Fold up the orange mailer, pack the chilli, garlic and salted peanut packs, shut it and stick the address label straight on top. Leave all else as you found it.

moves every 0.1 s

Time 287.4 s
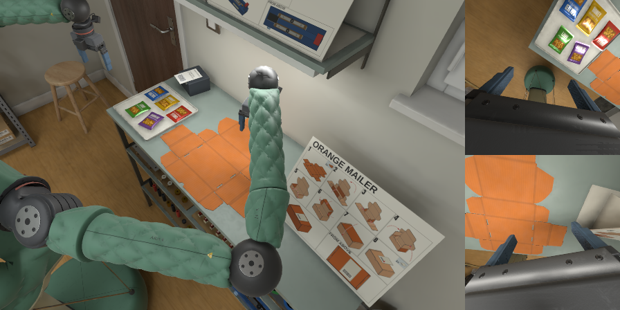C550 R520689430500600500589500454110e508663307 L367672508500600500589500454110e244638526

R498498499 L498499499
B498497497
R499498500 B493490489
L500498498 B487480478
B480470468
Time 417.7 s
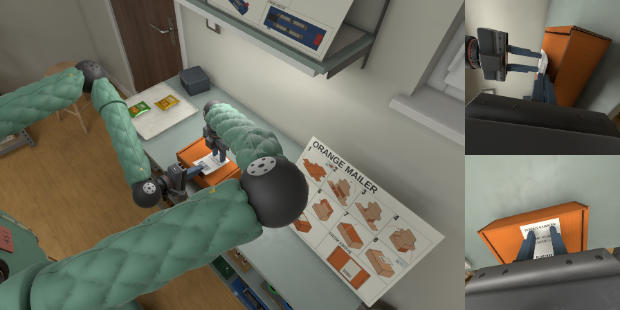C550 R486718428499600500567500426030e512607317 L471715415572524566482597484000e367665480

R499504500 L500499499500500500509
R499503500
hold
L498498498
L490498491
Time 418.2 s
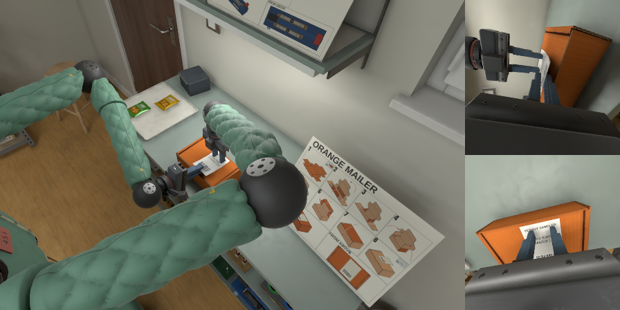C550 R485719428500600500567500426030e512607318 L471715415572524566482597484008e367666480

L480496484499500501500e500503499
L472492484496500504500e494498503
R499501500 L467486491492500508500
R498496499 L466481506490500511500
R496491497 L468477520489500512540
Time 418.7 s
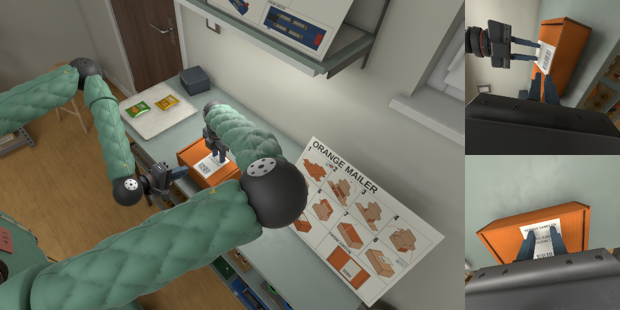C550 R485719428500600500567500426030e512607318 L457711411568537563472593475008e359663483

R486490488 L470476528488500512540e445474522
R478494480 L471477529488499512540e446471519
R483499483 L473478531489499513531
R493505492 L476480533489500513500
R499508498 L481483537488500512500
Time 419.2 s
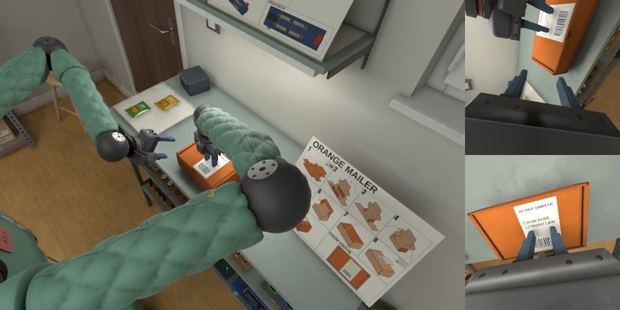C550 R479717422500600500567500426030e512605314 L442699428556564552452577457060e331649493

R500509500e499508509 L484484541488500512500
R500504500e498505509 L486485542489500512500
R500501499e500506505 L488486540489500511500
R499495498 L494492523493500507500
R497489495 L499496507
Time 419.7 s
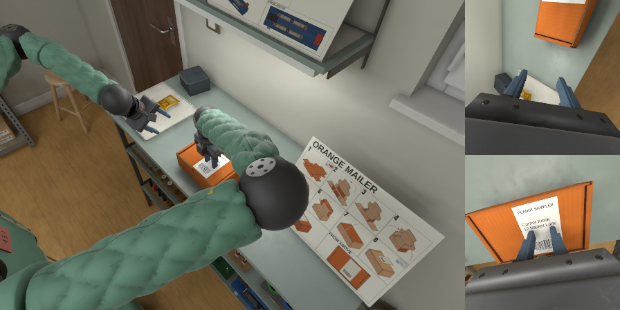C550 R478719423500600500567500426030e512605315 L436693448542583538439556444060e308641495

R487489486
R478494477
R482501482e500500500
R493506493
R498509499
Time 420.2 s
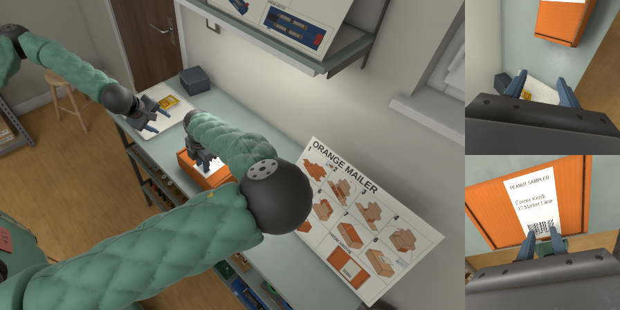C550 R471718416500600500568500426030e512602312 L436693448542583538439556444060e308640495

R500509499
R501504498
R501500498
R501492498
R501481497500500500540
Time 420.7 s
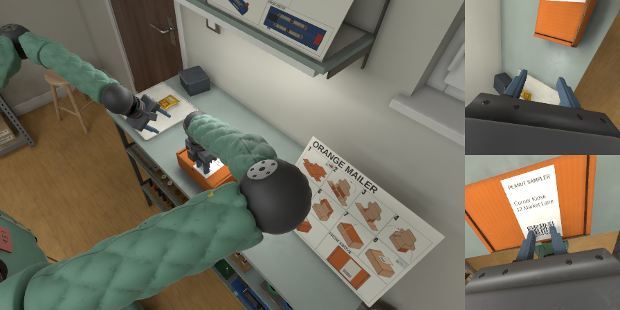C550 R472719416500600500567500426030e512603312 L436693448542583538439556444060e308640495

R504468491503500502540e503491482
R507459485505500504540
R509458477506500505527
R512462473506500506500
R514468469506500506500e510503449
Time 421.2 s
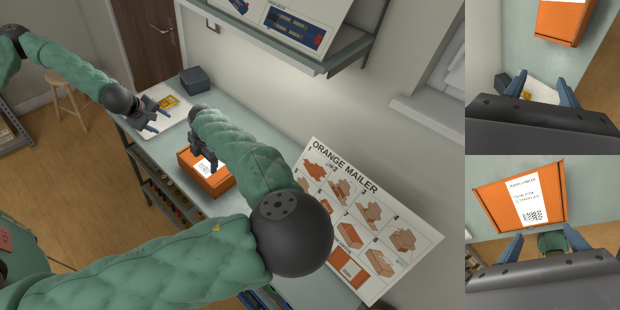C550 R476700408493599508567511427080e516598291 L436693448542583538439556444060e308640495

R514472469505500505500e507503452
R508483480503500503500
R502493492
hold
hold
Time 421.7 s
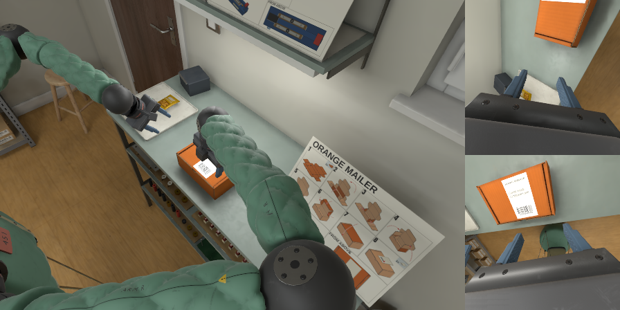C550 R479693399488598513566518427080e517598276 L436693448541583538439556444060e308641495

hold
hold
L499497497
hold
hold
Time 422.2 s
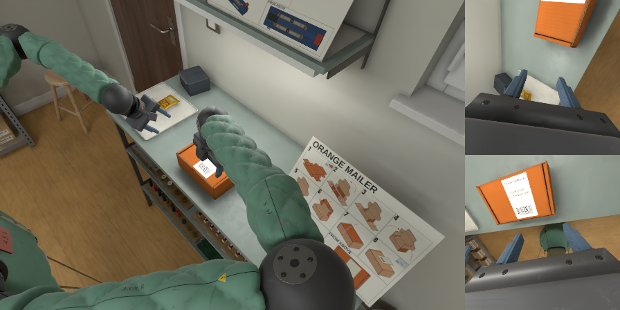C550 R479693399488598513566517427080e517597276 L436693447542583538439556444060e308640495

hold
hold
hold
hold
hold
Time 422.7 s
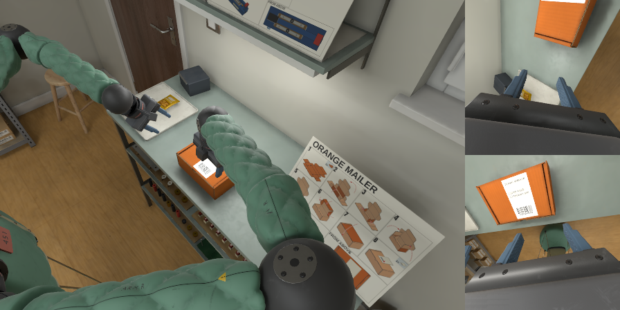C550 R479693400488598513566517427080e517598276 L436693448541583538439556444060e308640495

hold
hold
hold
hold
hold
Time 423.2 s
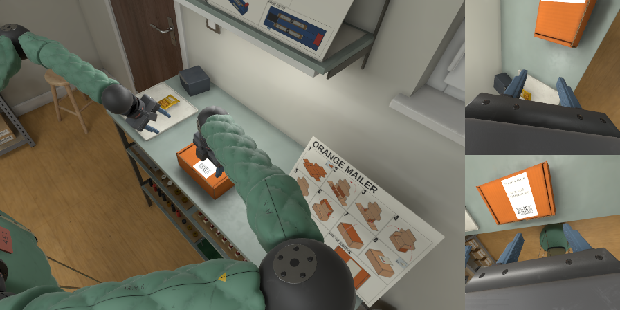C550 R479693400488598513566517427080e517598276 L436693448542583538439556444060e308640495

done
